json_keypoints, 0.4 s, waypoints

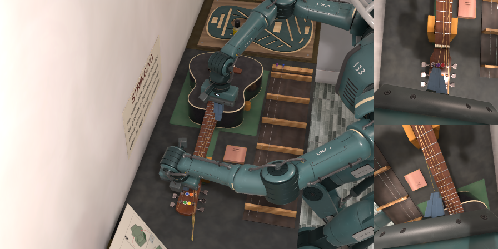R 511 -16 832, 1 3 -100, 98 -19 1, 0. L 557 266 795, -4 -38 -92, -99 16 -2, 0. Base. Camera 284 1339 2086, 17 -71 -69, -98 -22 -2
{"right": {"points": [509.6, -19.0, 951.5, 501.2, -13.9, 831.5, 520.8, -17.7, 831.6]}, "left": {"points": [562.0, 312.0, 905.4, 547.1, 267.9, 794.3, 566.9, 264.7, 794.8]}, "base": [0.0, 0.0, 0.000]}

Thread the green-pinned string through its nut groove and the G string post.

{"right": {"points": [509.6, -19.2, 951.5, 501.0, -14.3, 831.5, 521.0, -18.1, 831.6]}, "left": {"points": [562.9, 313.7, 906.6, 540.9, 271.3, 795.1, 575.4, 265.6, 796.0]}}
